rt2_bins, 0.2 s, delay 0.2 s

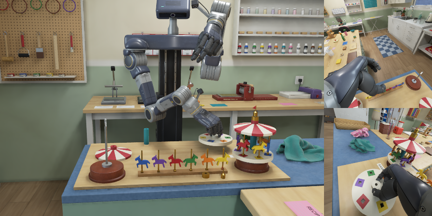R 447 144 81, -28 32 -91, 71 70 3, 11, tips 15 29 124, 16 66 125, 6 44 66, -10 41 59, -21 40 53. L 666 -4 434, 0 -50 -87, -100 0 0, 47, tips 15 -16 125, 24 -78 125, 7 -78 125, -10 -41 66, -21 -39 60. Base. Camera 1675 -220 470, -97 10 -21, 10 100 1

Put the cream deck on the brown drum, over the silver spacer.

0 142 103 153 128 128 123 255 128 128 128 128 128 128 128 129 127 128 129 126 128 128 128 128 128 128 128 128 128 130 128 128 128 128 128 128 128 128 128 128 128 128 128 128 128 128 128 128
